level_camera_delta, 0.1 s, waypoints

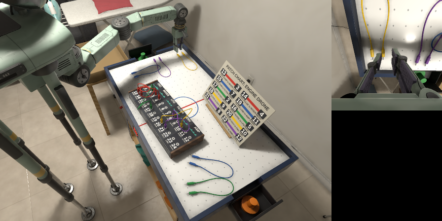R 88 822 1194, 0 100 -2, -87 -1 -49, 26. Base. Camera 1660, 0 78 63, 100 0 0

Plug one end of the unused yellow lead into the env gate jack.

R510514504501500499500 B500500500
